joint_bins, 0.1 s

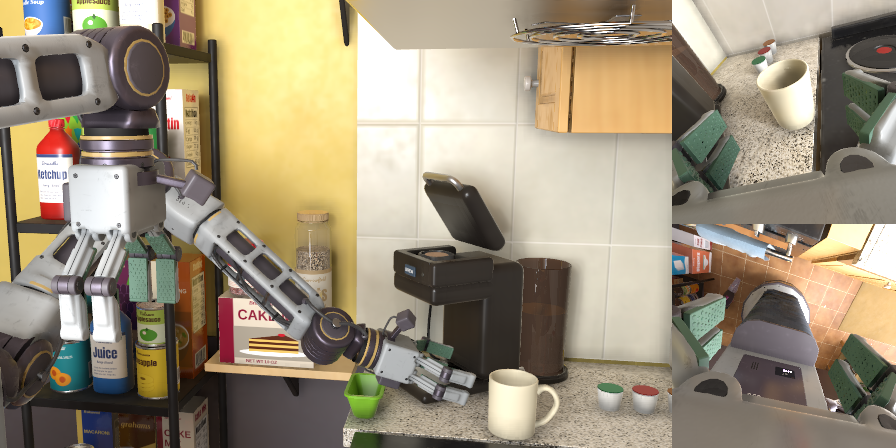R joints 151 18 -101 93 -32 98 -107, 350 34 340, 0 0 -100, 0 -100 0, 112. L joints -15 133 -12 112 5 -31 -46, 667 549 104, 91 27 -33, 28 -96 -1, 112. Torso joints 230. Camera 655 -543 532, -17 97 -16, 98 17 0

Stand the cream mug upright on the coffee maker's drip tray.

128 128 128 128 128 128 128 255 116 129 136 119 128 127 130 255 128
